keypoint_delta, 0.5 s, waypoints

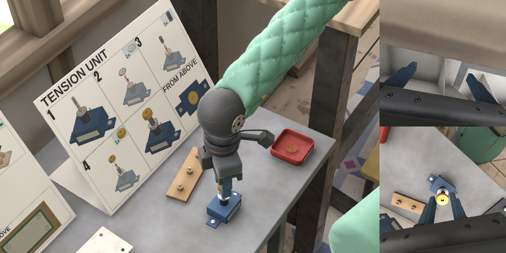R 14 1008 787, 0 100 0, 25 0 -97, 31. L -505 900 804, 0 100 0, 58 0 81, 110. Camera 1096, -4 73 69, 100 5 0

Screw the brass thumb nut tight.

R500500501464501464536501533 L499501500
